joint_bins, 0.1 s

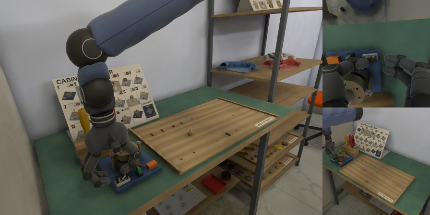R joints 86 4 -113 93 -67 -5 94, 654 147 47, -1 0 -100, 10 100 0, 34, tips 0 -29 158, 15 28 160, -15 27 160. Torso joints 887. Base. Camera 193 267 445, 78 -50 -39, -56 -82 -7

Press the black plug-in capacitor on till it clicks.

127 128 128 127 128 128 128 58 128 128 128 128 128 128 128 128 128 128 128 128 128
